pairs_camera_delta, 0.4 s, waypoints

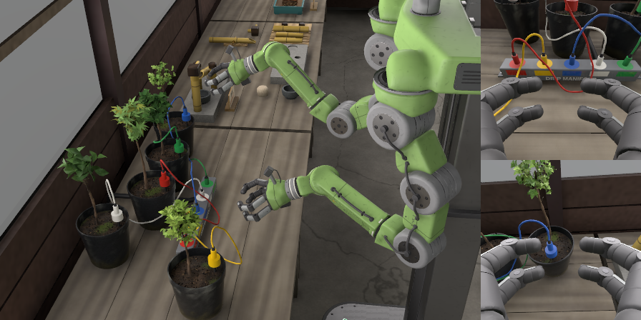R -105 -259 1960, -87 32 38, 16 -54 83, 40, tips 18 -28 131, 18 28 130, -18 28 130, -18 -28 130. L 3 125 1670, -89 27 38, 17 -56 81, 40, tips 18 28 131, 18 -28 131, -18 -28 131, -18 28 131. Base. Camera 1969, -4 -83 -56

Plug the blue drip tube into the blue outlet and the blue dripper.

done
